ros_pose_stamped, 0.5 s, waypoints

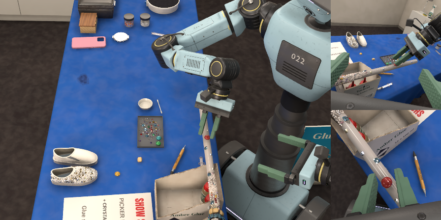R 420 -89 951, 47 19 -86, 34 -94 -2, 28. L 461 147 1096, 13 -96 -24, -99 -15 5, 110. Camera 1213 410 2000, -53 -45 -72, -68 73 4
right_pose: {position: {x: 0.4202, y: -0.0895, z: 0.9510}, orientation: {x: -0.951, y: -0.164, z: -0.257, w: 0.053}}
right_gripper: {position: 0.0276}
left_pose: {position: {x: 0.4614, y: 0.1467, z: 1.0961}, orientation: {x: 0.607, y: -0.500, z: 0.455, w: 0.417}}
left_gripper: {position: 0.1100}

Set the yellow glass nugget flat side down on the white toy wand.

right_pose: {position: {x: 0.4845, y: -0.1429, z: 0.9846}, orientation: {x: -0.954, y: -0.145, z: -0.257, w: 0.048}}
right_gripper: {position: 0.0313}
